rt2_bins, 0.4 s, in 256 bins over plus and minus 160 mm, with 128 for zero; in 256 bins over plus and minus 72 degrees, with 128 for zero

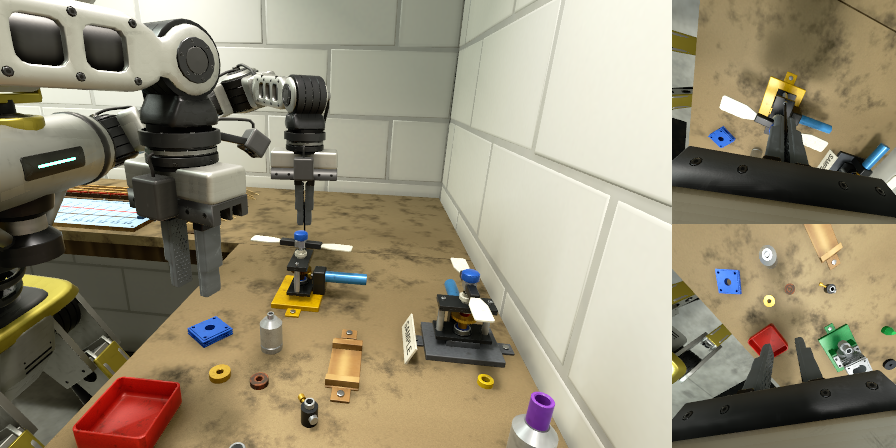R 391 -189 1023, 0 0 -100, 91 -41 0, 30. L 465 110 994, 0 0 -100, 100 9 0, 3. Base. Camera 553 -536 1210, -5 94 -33, 100 6 3

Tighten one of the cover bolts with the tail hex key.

0 128 128 128 128 128 128 185 126 128 128 128 128 98 255 128 128 128
